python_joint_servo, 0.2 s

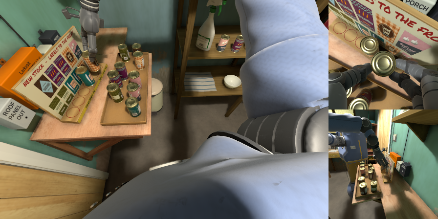R joints 111 30 -99 104 -62 23 171, 750 51 148, 0 42 -91, 100 1 0, 40, tips 0 -34 176, 15 34 178, -15 24 178. Torso joints 548. Base. Camera 120 -34 500, 49 -23 -84, -42 -91 0
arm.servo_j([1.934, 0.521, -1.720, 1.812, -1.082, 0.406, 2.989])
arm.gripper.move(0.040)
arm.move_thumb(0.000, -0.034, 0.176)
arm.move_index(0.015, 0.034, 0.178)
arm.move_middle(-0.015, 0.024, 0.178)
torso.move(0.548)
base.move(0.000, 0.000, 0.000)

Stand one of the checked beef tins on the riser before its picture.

arm.servo_j([1.880, 0.509, -1.681, 1.801, -1.099, 0.336, 3.022])
arm.gripper.move(0.025)
arm.move_thumb(0.000, -0.016, 0.171)
arm.move_index(0.015, 0.018, 0.174)
arm.move_middle(-0.015, 0.009, 0.173)
torso.move(0.549)
